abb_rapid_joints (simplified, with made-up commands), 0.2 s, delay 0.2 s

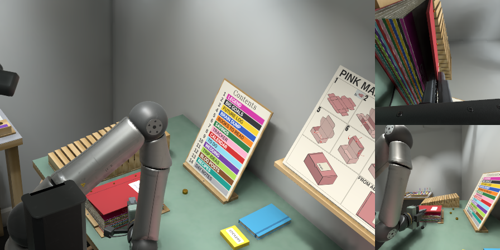R joints 91 51 -17 141 99 97 -102, 158 -353 74, 92 -37 -13, 14 0 99, 2. Torso joints 493. Camera -1069 356 1282, 68 -49 -54, -56 -83 6
MoveAbsJ [90.8,51.0,-16.6,141.2,99.2,97.1,-101.5], v10, fine, tool0;
g_MoveTo 2.2;
Set_torso [492.8];

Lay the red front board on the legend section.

g_MoveTo 17.2;
